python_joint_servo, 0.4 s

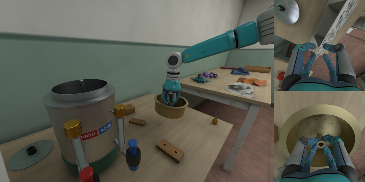R joints 62 71 -79 85 -89 68 49, 480 -434 147, 0 1 -100, -92 38 0, 14, tips 0 -11 122, 16 0 123, 0 16 123, -11 0 122. L joints 61 87 -49 125 -79 92 -42, 354 351 332, 0 -1 -100, -10 -99 1, 30, tips 0 22 123, 22 0 123, 0 -22 123, -22 0 123. Torso joints 500. Base. Camera 156 -48 393, 80 -48 -35, -51 -86 0
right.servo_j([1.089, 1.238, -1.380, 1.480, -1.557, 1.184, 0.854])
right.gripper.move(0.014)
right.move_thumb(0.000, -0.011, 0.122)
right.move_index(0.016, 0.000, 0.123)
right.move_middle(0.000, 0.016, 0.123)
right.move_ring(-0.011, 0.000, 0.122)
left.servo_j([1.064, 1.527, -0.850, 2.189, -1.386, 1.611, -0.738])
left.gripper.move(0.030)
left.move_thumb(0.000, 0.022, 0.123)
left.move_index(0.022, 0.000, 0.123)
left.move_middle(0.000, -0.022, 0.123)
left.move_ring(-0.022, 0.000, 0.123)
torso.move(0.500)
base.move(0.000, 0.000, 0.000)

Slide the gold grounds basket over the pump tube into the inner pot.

right.servo_j([1.260, 1.249, -1.320, 1.664, -1.513, 1.378, 1.051])
right.gripper.move(0.000)
right.move_thumb(0.001, 0.014, 0.103)
right.move_index(-0.023, 0.002, 0.087)
right.move_middle(0.002, -0.025, 0.087)
right.move_ring(0.023, 0.002, 0.093)
left.servo_j([1.063, 1.528, -0.849, 2.189, -1.386, 1.610, -0.739])
